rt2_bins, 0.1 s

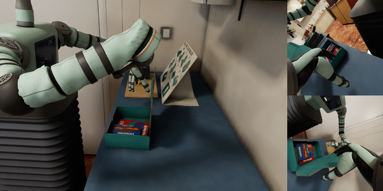R 510 -270 1144, 28 31 -91, -41 90 18, 71, tips 13 -2 105, 17 81 106, 3 81 105. L 459 88 982, 1 0 -100, 22 97 1, 80, tips 13 7 104, 18 -85 105, 3 -85 105. Base. Camera 533 -883 1382, -2 91 -42, 100 4 2

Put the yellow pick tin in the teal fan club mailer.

0 128 128 128 128 128 128 30 128 128 128 128 128 128 128 128 128 128 147 127 128 128 123 3 128 128 128 128 128 128 128 128 128 128 128 128
